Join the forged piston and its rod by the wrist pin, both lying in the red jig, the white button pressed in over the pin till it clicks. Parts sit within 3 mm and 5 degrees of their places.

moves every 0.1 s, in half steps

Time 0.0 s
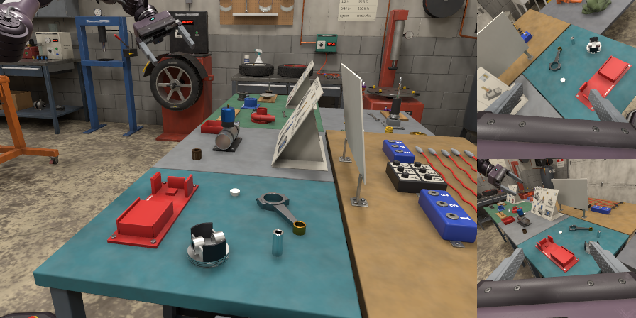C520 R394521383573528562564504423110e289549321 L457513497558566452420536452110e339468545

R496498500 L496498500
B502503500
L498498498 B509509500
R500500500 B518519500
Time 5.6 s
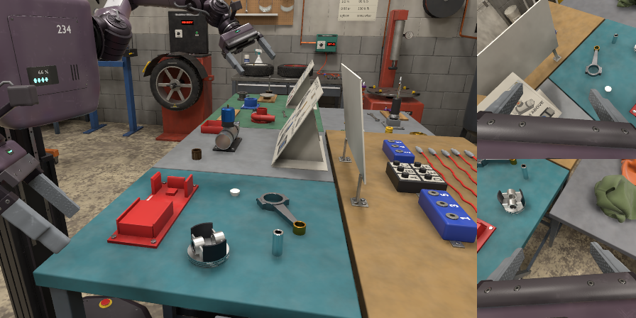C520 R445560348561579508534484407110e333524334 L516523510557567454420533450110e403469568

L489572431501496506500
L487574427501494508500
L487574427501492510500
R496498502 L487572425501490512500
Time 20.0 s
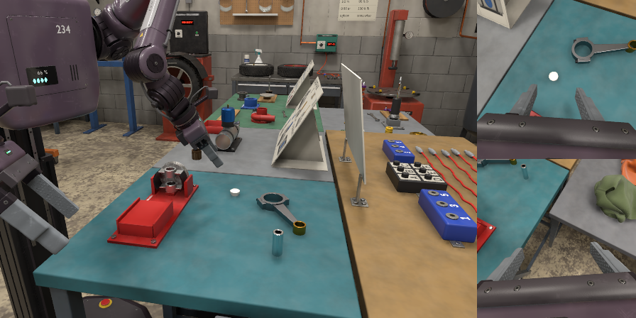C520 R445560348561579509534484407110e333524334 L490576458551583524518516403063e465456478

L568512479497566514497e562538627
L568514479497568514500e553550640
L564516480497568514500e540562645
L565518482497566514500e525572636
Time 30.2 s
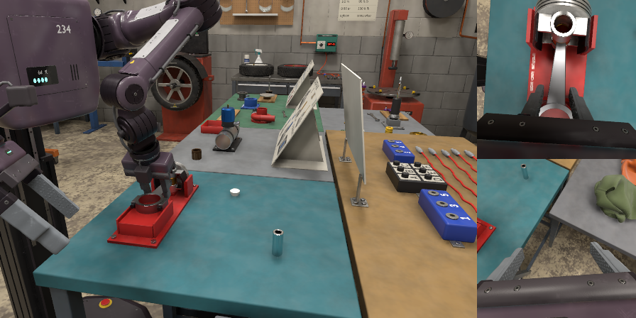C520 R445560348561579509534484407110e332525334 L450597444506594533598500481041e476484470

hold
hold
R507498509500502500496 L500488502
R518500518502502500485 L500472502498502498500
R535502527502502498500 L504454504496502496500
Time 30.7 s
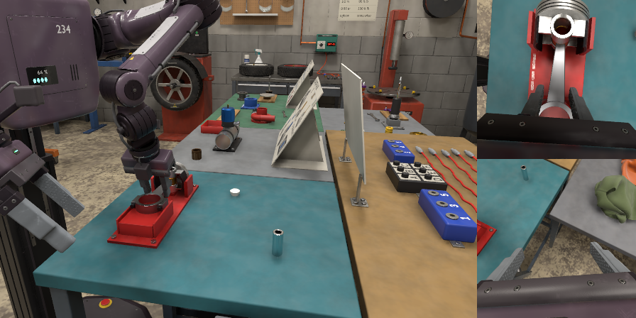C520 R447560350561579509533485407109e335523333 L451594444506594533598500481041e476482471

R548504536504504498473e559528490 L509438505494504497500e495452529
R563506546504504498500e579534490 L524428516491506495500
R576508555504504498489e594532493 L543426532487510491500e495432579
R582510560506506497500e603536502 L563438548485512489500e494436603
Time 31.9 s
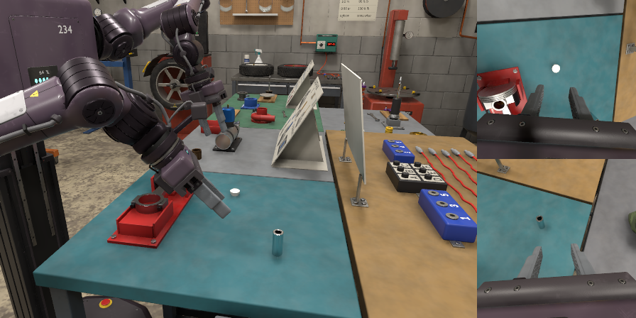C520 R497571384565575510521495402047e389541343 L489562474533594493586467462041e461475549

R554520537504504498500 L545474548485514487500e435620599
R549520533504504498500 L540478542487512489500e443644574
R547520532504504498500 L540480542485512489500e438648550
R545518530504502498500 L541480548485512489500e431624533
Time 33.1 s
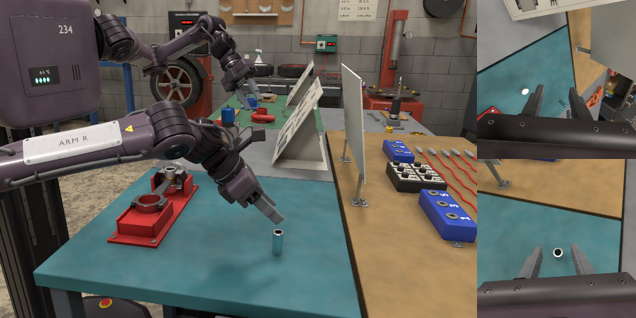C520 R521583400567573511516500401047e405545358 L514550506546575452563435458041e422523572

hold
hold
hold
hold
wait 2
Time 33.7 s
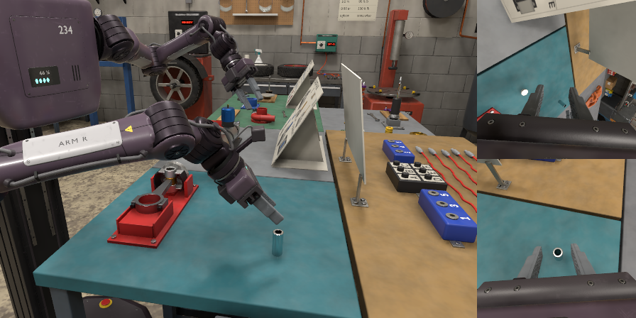C520 R520583400567573511516500401047e405545358 L514550506546574451562434458041e421523573

R498498496 L495496494
hold
hold
hold
R500504500500500500497
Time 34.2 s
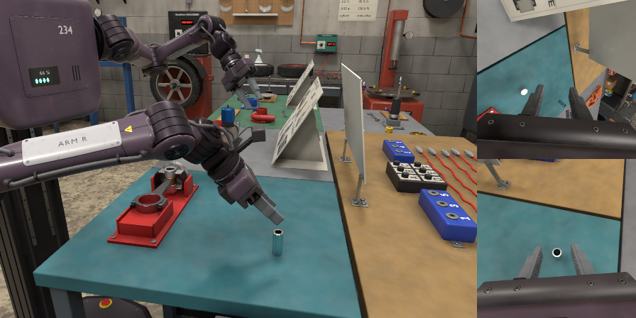C520 R521583400567573511516500401047e405545358 L514549506546574451562434458041e421523573

R502514502
R506528503
R510538503
R508538501
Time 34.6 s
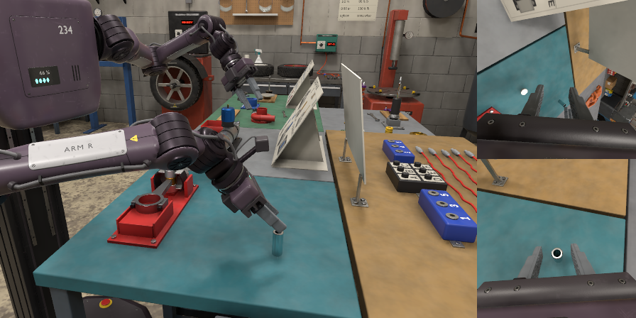C520 R523589400567573511516500401044e406545359 L514549506546574451562434458041e421523573

R504534500500498500492
R502524500
R500512500500500498500
R498504500
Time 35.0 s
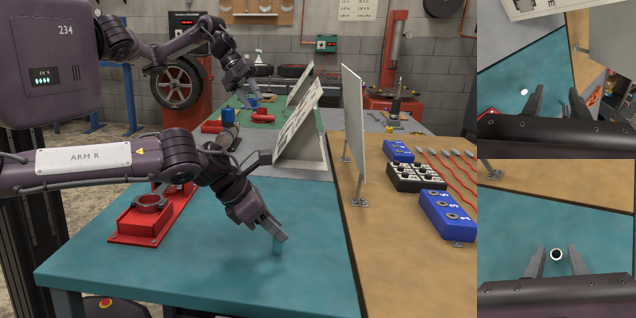C520 R524595400567573511517500401036e406546361 L514549506546574451562434458041e421523573

hold
R498498498
hold
R498498498500500500472
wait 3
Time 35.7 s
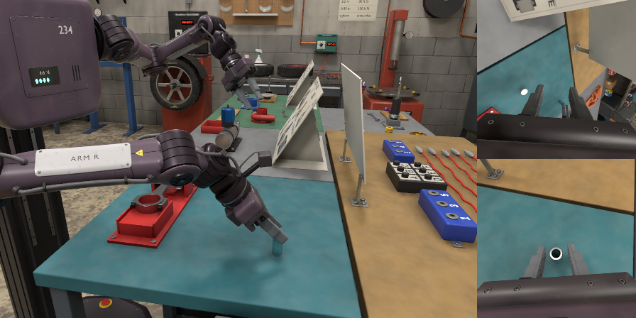C520 R524596400567573511517500401036e406546361 L514549506546574451562434458041e421523573

hold
hold
hold
hold
R496486500
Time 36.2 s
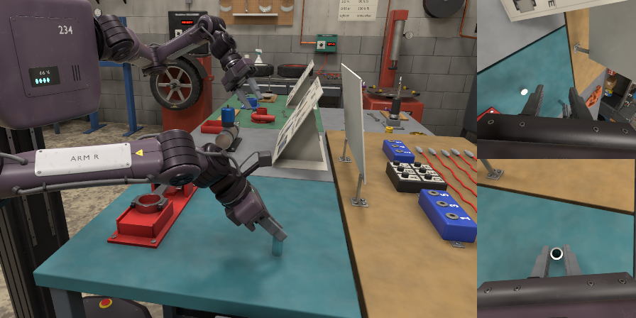C520 R524595400567573511517500401021e406546361 L514549506546574451562434458041e421523573

R494472503500498500500
R483452514500494500500
R469440529500488500500
R448444549500482500500
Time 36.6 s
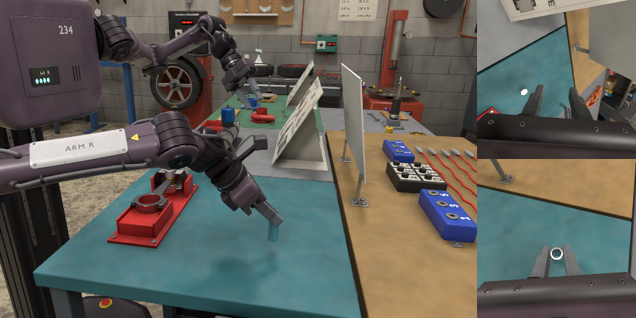C520 R521586404567573514521500402021e406545358 L514549506546574451562434458041e421523573

R430458569502478500500
R423466576500476500500e482514498
R421470578500474500500
R421472578500474500500
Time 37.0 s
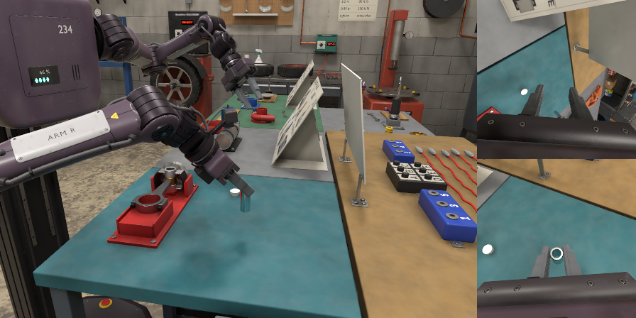C520 R505578420563573526538500408021e402547357 L514549506546574451562434458041e421523573

R421474576500476502500
R419476578502476502500
R419480580502474500500
R417482580500474500500e504512516
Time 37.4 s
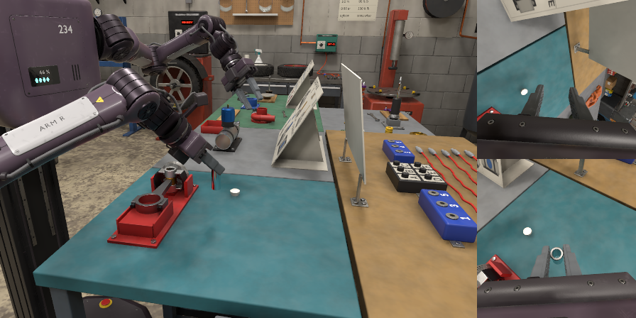C520 R488573437557573537555500416021e401548357 L514549506546574451562434458041e421523573

R417482578500476500500e508512521
R419484578500476500500e512510523
R419488578500476502500
R423490574500476502500e522494516
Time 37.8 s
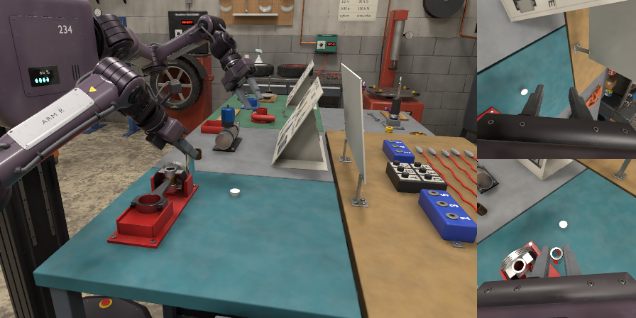C520 R470570454549573547569500428021e403551362 L514549506546574451562434458041e422523573

R428492567500478500500e525484508
R439498556500482500500e519492510
R452504543500486500500
R472510523
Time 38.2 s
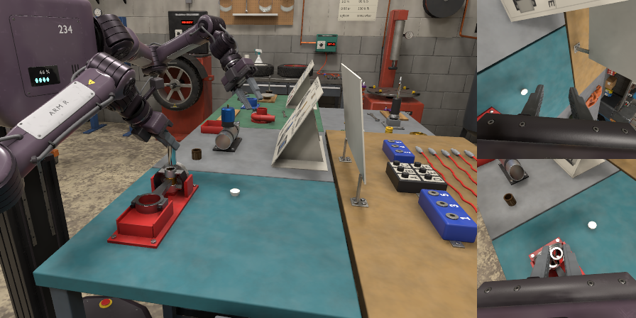C520 R457570467542573553578500438021e407549365 L514549506546574451562434458041e422523573

R487514507502498500500
hold
R498502498
hold
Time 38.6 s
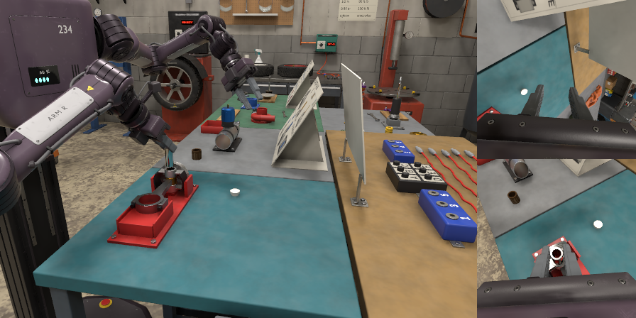C520 R456572468542573554579500439021e405551365 L514549506546574451562434458041e422523573

hold
hold
hold
R496500498
R496504498
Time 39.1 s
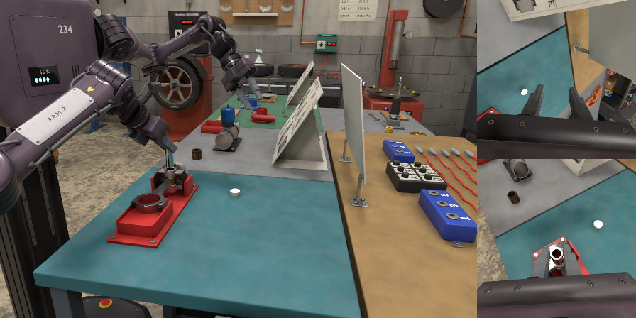C520 R456573468542573554579500439021e405551365 L514549506546574451562434458041e422523573

R498508500
R498508500
R496510498
R496510498
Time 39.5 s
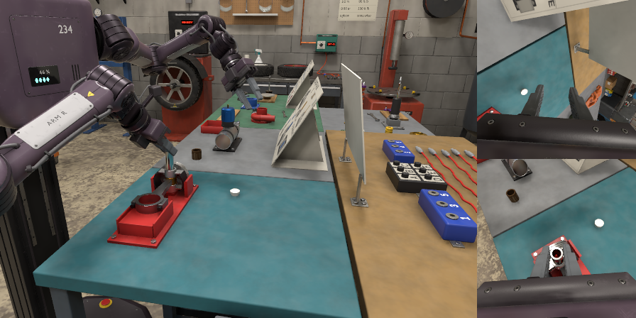C520 R456575468542573554579500439021e404552364 L514549506546574451562434458041e422523573

R498510498
R496510500
R496510500
R496510498
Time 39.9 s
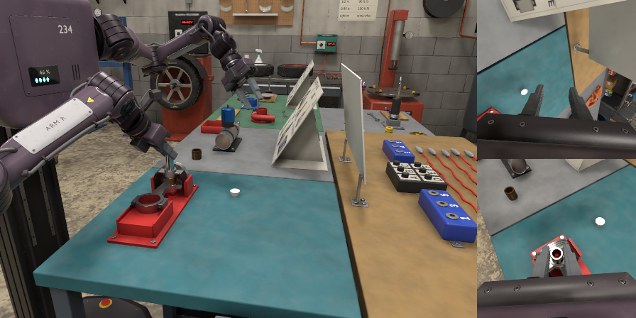C520 R456578468542573554579500439021e402553364 L514549506546574451562434458041e422523573

R498508498
R498508498
R496510498
R496510500
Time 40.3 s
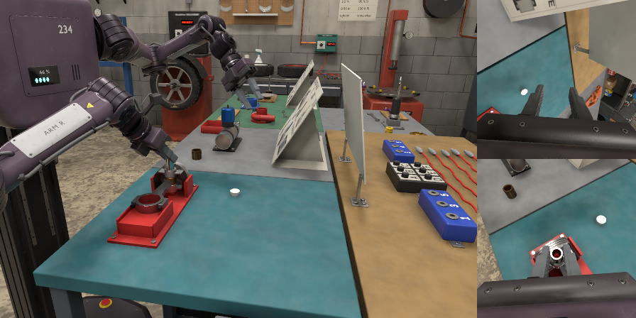C520 R456580468542573554579500439021e400553363 L514549506546574451562434458041e422523573

R496510500
R498508498
R496512500
R496516500
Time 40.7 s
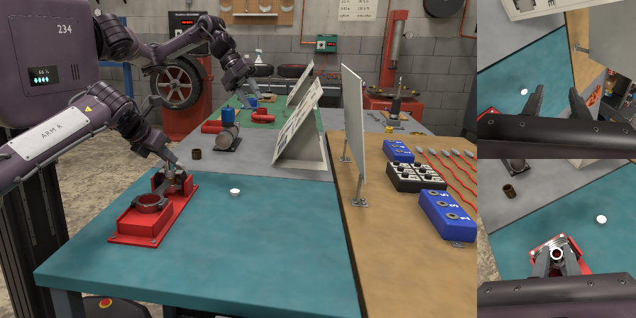C520 R456581468543572554579500438021e399554363 L514549506546574451562434458041e422523573

R498498500500500500500
R500484500500500500500
hold
hold
hold
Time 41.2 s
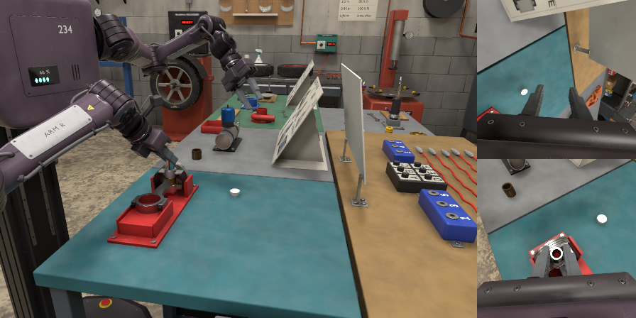C520 R456581468542573554579500439021e400554363 L514549506546574451562434458041e422523573

hold
hold
R496502498
R496504498
R498506500
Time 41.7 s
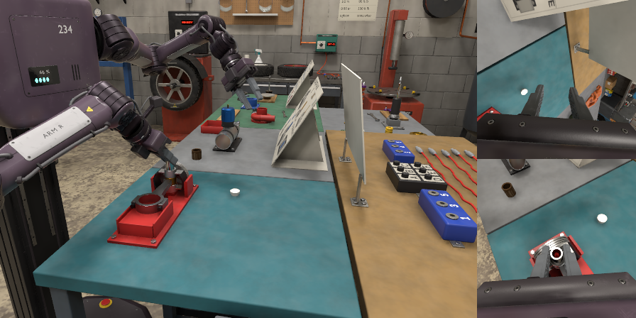C520 R456582468542573554579500439021e399554363 L514549506546574451562434458041e422523573

R498508500
R496508498
R496508498
R496506500500498500500
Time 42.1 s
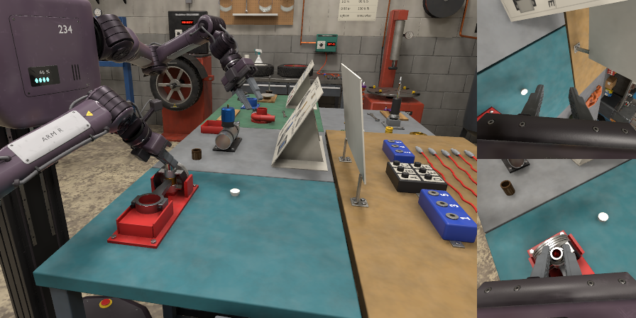C520 R456583468542573554579500439021e398554362 L514549506546574451562434458041e422523573

R498504498
R498502498
hold
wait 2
R498498500500500500510
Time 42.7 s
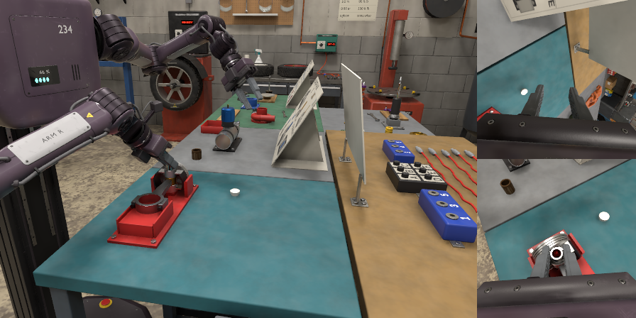C520 R456584468541573554579500439021e398555362 L514549506546574451562434458041e422523573

R498498500500500500508
hold
hold
hold
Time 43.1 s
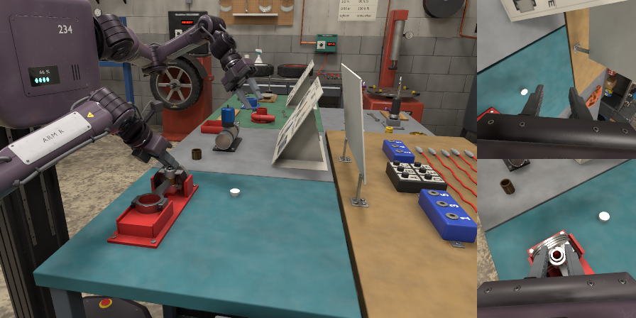C520 R456584468541573554579500439029e398555362 L514549506546574451562434458041e422523573

hold
hold
hold
R496488496
R497474492500500498506
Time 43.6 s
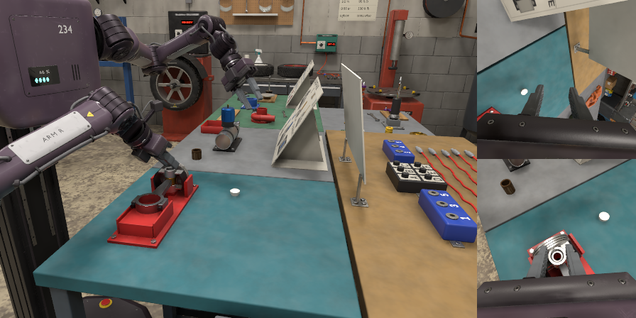C520 R456583468541573554579500439029e399554362 L514549506546574451562434458041e422523573

R513460491500502498500
R535454491500502500516
R566476496498502502500
R592506497498504502521
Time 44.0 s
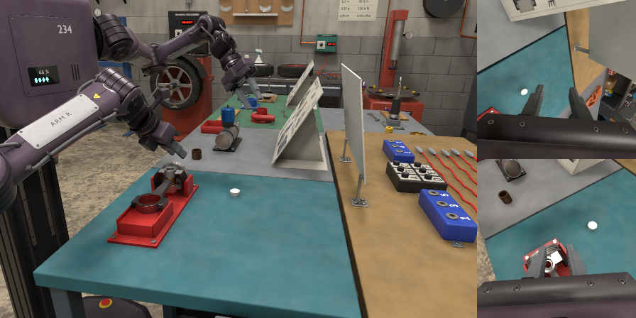C520 R464576466542573553579500438039e406550364 L514549506546574451562434458041e422523573

R602526500
R600532499500504500500
R592538497e525494536
R582540498498504498500
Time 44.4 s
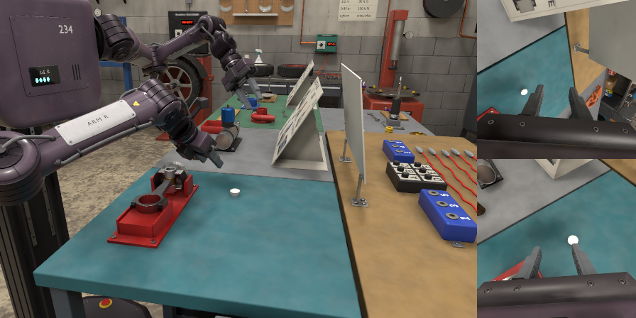C520 R487583467542574552577501436050e412547371 L514549506546574451562434458041e421523573

R564540500
R548534501500502498503
R526526502
R508518501
